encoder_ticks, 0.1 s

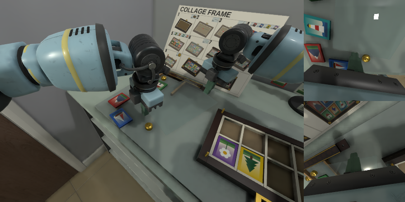R joints 128 46 -83 87 89 -92 103, 617 -285 44, 8 4 -100, -88 -46 -9, 0. L joints 138 8 -94 87 -85 89 16, 532 -19 47, 7 4 -100, -89 -46 -8, 0. Torso joints 221. Base. Camera 251 -10 372, 71 -8 -70, -11 -99 0
3509,2568,1104,3032,3056,999,3222,0,3615,2138,976,3036,1084,3062,2226,0,221,0,0,2048

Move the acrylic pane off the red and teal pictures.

3492,2574,1104,3041,3053,1015,3221,0,3601,2134,970,3037,1070,3043,2232,0,221,0,0,2048
